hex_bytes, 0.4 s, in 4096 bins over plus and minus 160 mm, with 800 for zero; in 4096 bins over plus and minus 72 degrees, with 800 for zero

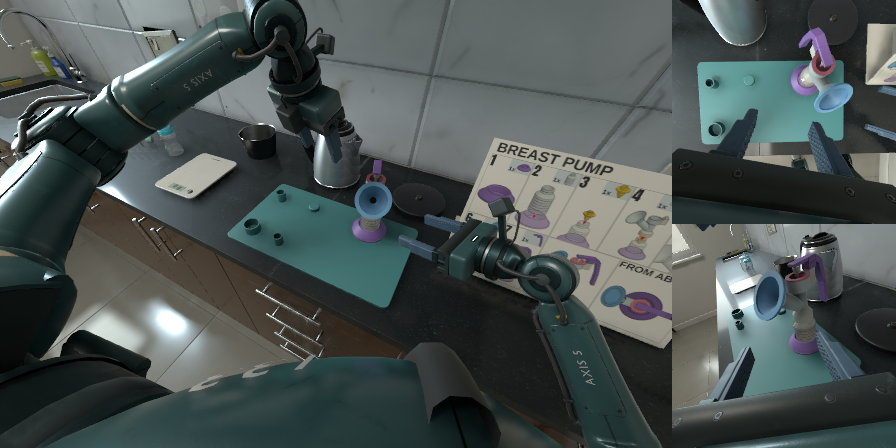R 163 374 345, -64 31 70, 74 1 67, 75. L -27 242 431, 20 93 30, 75 5 -66, 62. Base. Head 19 46. Camera 528, 0 72 70, 100 0 0

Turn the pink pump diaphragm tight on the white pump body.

84C7DF7A28027E17F9513800800800800800800701800800800800800
